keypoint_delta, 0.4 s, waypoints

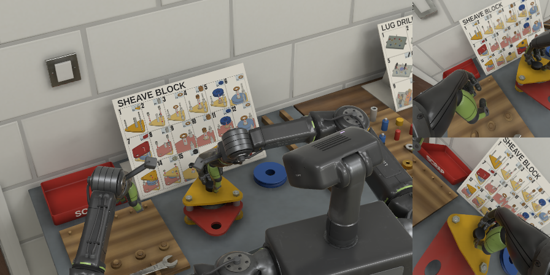R -38 1077 1230, 0 100 0, -57 0 82, 29, tips 15 27 124, 21 71 125, 4 71 125, -12 59 122, -28 60 109. L -222 1032 1117, 29 95 11, 35 0 -94, 10, tips 17 -29 107, 18 -65 108, 6 -43 75, -10 -40 66, -22 -39 60. Base. Camera 1178, -3 60 80, 100 5 0

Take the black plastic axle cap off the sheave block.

R500500500488500517511500484t504532487i499482495m500490497r500506500l500507500 L500500500502501496499501504t500500500i499499499m500500500r500500499l501500500 B500500500
